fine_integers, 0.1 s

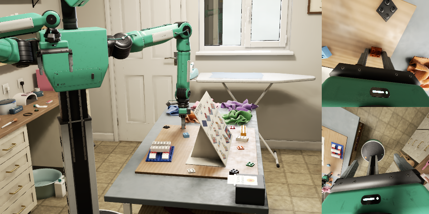R 404 -129 1348, 0 0 -100, 0 -100 0, 110. L 19 636 867, 0 -1 -100, -87 49 0, 42. Base. Camera 1979 -308 1604, -89 36 -27, 39 92 -3
40370,-12942,134764,31404,3,-37,11000,1865,63622,86739,15792,-27136,87,4194,0,0,0

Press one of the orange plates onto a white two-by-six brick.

40375,-12992,134750,31416,9,-20,11000,1801,63642,86571,15797,-27133,73,4195,-2,-1,-2
